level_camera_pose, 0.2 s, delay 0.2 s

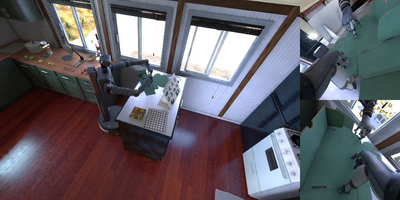R 53 1314 1556, 1 100 1, 8 -1 100, 73, tips 15 -14 121, 15 103 124, 6 44 74, -10 40 66, -21 39 60. L 53 1324 1796, 10 98 -16, -48 19 86, 28, tips 15 -17 107, 16 -74 108, 6 -44 75, -10 -40 66, -22 -39 59. Base. Camera 1327, 3 73 68, 100 -4 0
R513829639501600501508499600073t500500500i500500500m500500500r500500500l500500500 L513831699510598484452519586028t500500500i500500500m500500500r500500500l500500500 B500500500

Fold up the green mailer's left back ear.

R513833639500600500508500600058t503506502i502489503l499500501 L514827697519592466455539581013t503495498l500500501
